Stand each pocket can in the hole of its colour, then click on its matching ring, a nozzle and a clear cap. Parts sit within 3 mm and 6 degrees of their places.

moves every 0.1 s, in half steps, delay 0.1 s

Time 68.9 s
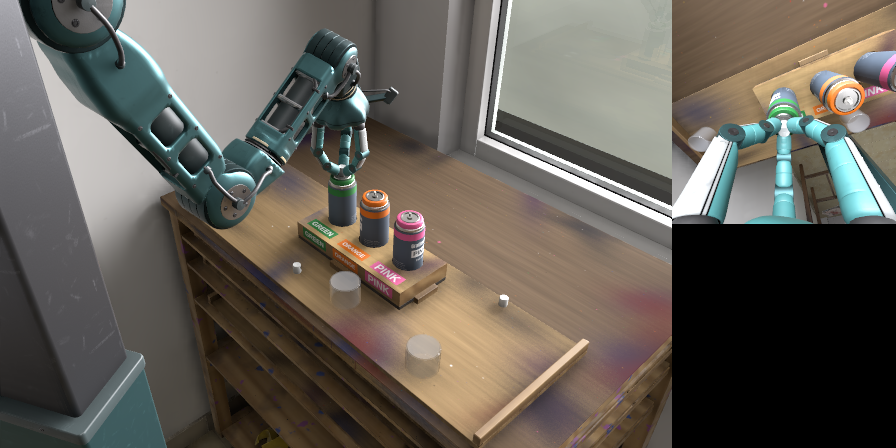C536 R498654499500600500480500402008t500488652i511506652m489506652e453627440

Rt500499500i501500500m499500500
Rt500499500i501501500m499501500
R500502500t500498499i501501499m499501499
R501498502t500497499i502501499m498501499
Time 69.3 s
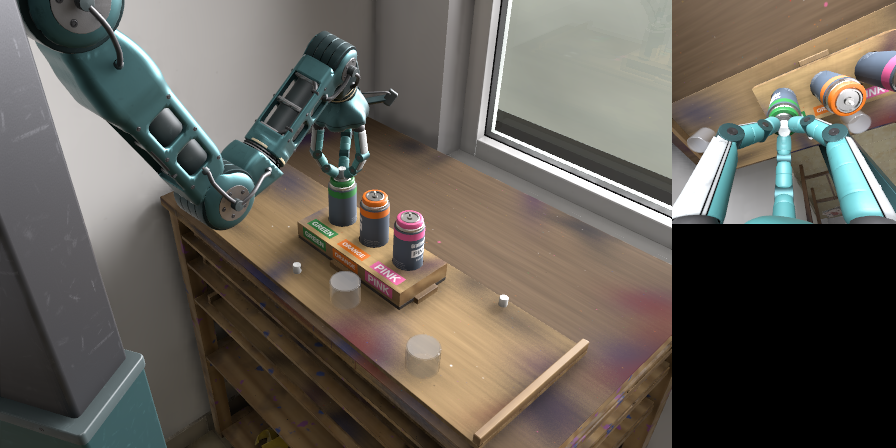C536 R497655499500600500480500402012t500486652i513507652m487507652e453627440

R500482500t500490500i508505500m492504500
R495466496502500499500t500490500i509505500m491505500
R475458473508498493500t500493501i507504501
R456466447514496488500
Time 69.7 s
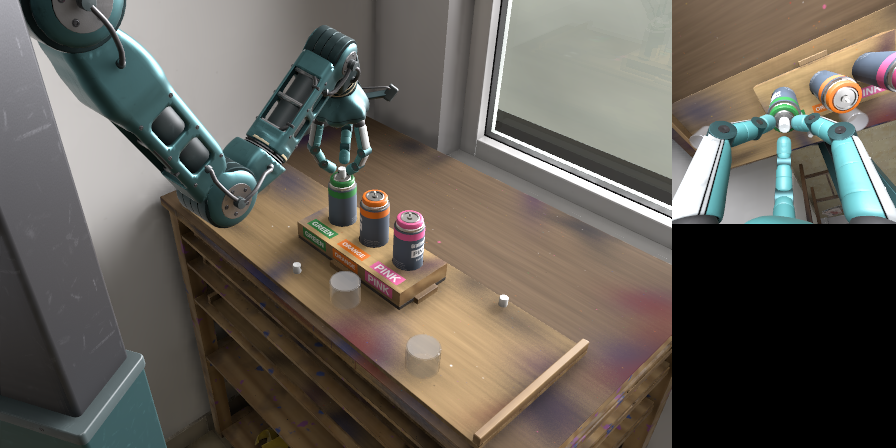C536 R497652499500600500480500402027t500478652i518511652m482511652e453627441

R445512435518494483500
R446560436516494484500m500500501
R451588441506494494500
R455592445492494507500
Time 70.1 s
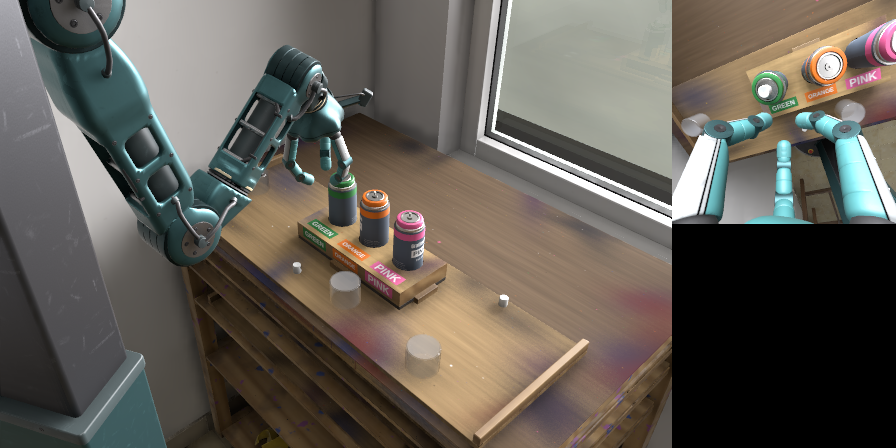C536 R488653487510599512484513402034t500475653i522512653m478513652e439634425

R458592450483494514500
R462586453479494516500
R469566462486496512500
R478544473492496507500
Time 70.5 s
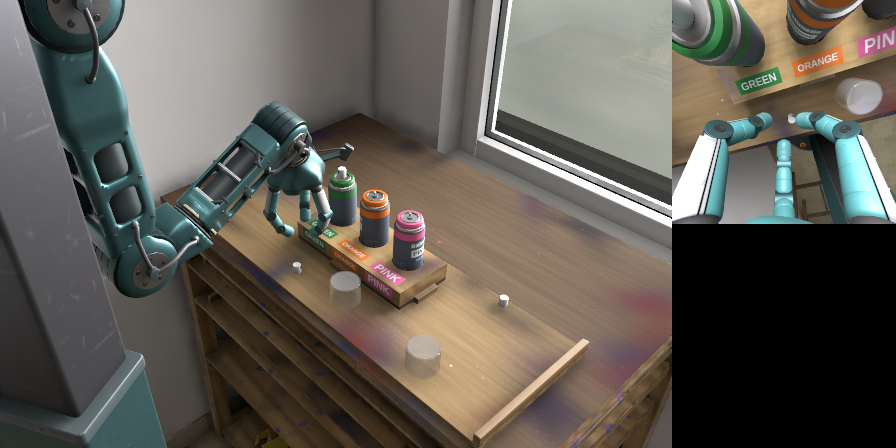C536 R479672476503600503488503401033t500475653i522512653m478513653e428636415

R488520486
R498506497
hold
R501500502
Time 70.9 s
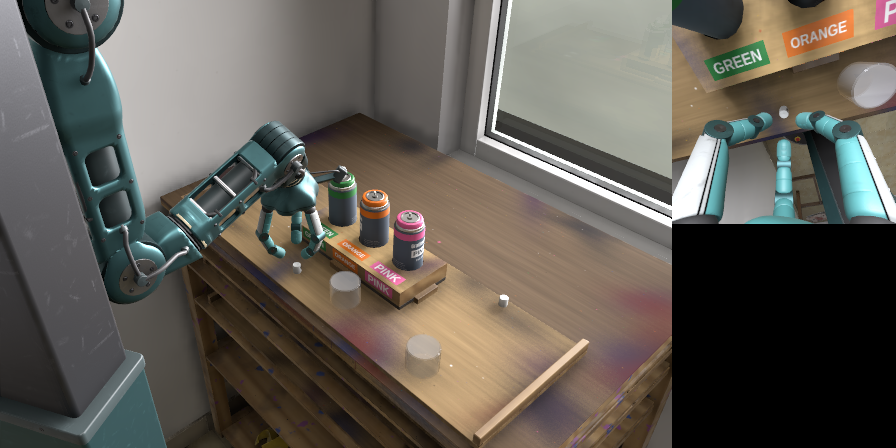C536 R476678472500600500490500401033t500475653i522512653m478513653e426636413

hold
hold
R500510500
R500524500
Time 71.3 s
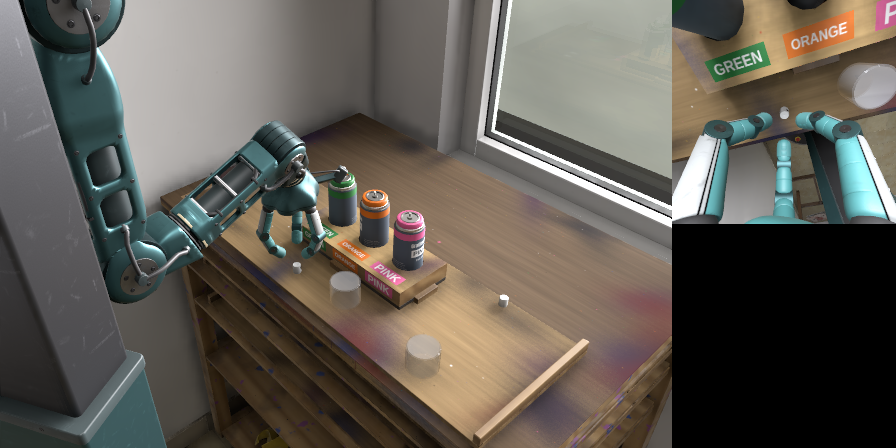C536 R476678472500600500490500401033t500475653i522512653m478513653e426636413

R501538502
R503542501
R501536502
R500524500
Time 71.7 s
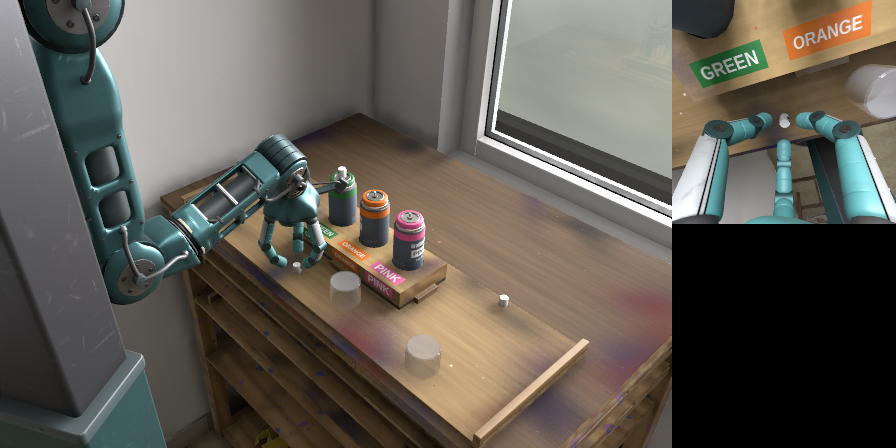C536 R476685473500600500490500401033t500475653i522512653m478513653e425636412

R500512500
hold
hold
hold
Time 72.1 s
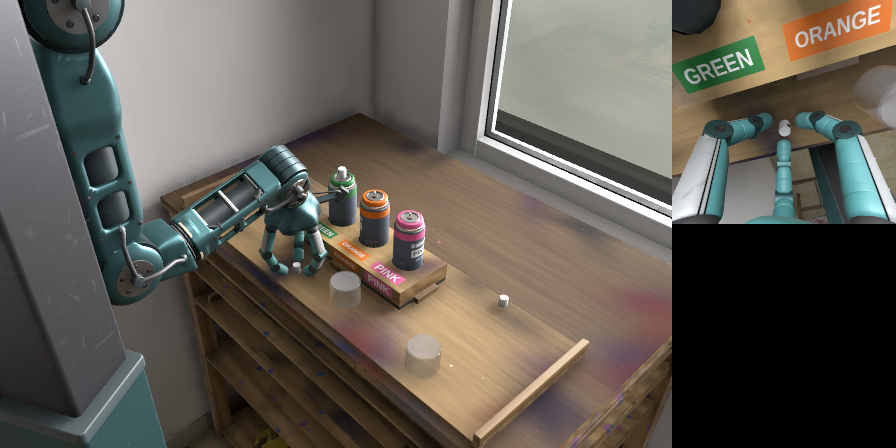C536 R476688473500600500490500401033t500475653i522512653m478513653e425636412

Rt500506500i495497500m506497500
Rt500512500i490494500m510494500
Rt500513500i489494500m511493500
Rt500503499i496498498m505497498
Rt500510495i487493493m513492493
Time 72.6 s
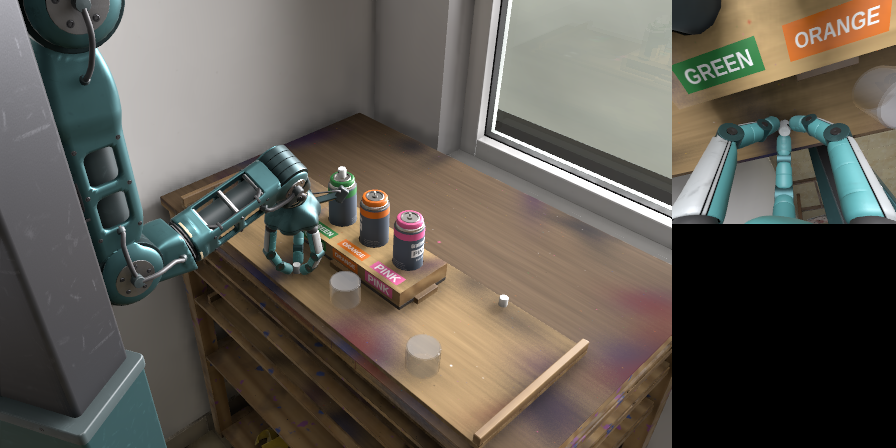C536 R476688473500600500490500401013t500486653i513508653m487508653e425636412

Rt500517490i479488486m521488485
Rt500521488i474485482m526485481
hold
R500490500t500519489m525486482
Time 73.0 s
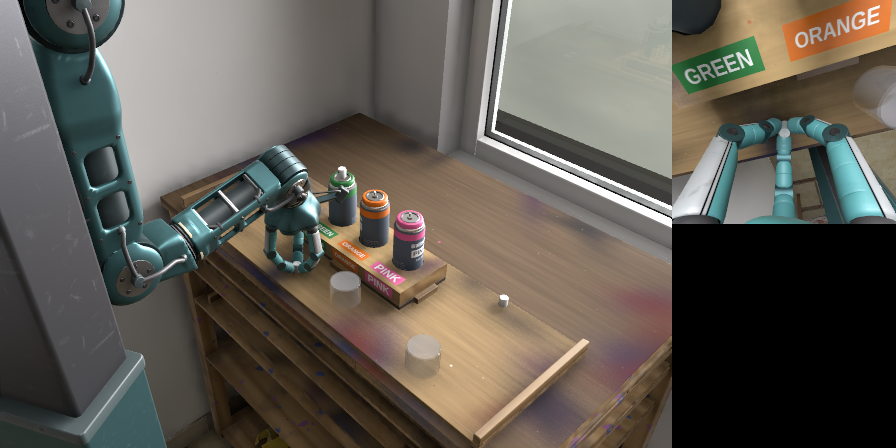C536 R476688473500600500490500401008t500488651i511506651m489506651e425636412

R501474502i476486483
R514450504503502498500
R534426508509504492500
R553412513514506485500
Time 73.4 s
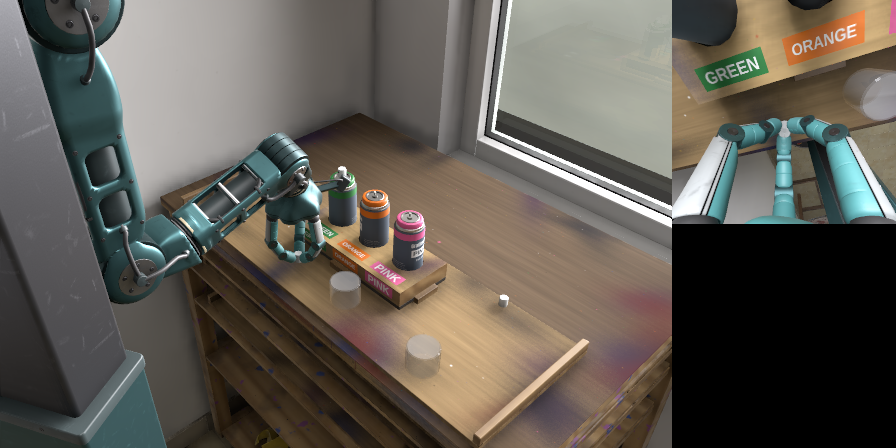C536 R478681473501600502489502401008t500488651i511506651m489506651e425636413

R564408517517508481500
R569410516513510486500
R570410518502508499500
R577418523490508510500
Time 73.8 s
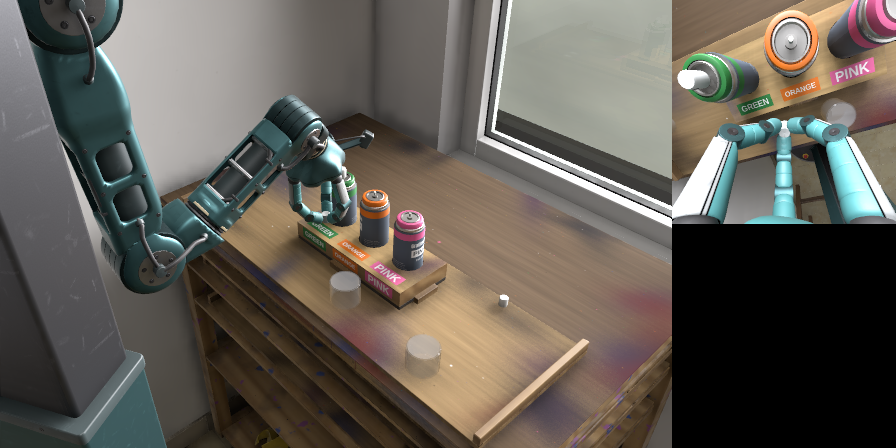C536 R492662477512599511484513402008t500488651i511506651m489506651e432635417

R588434526483510519500
R582460523485510518500
R563482518490506510500
R534498508496504505500
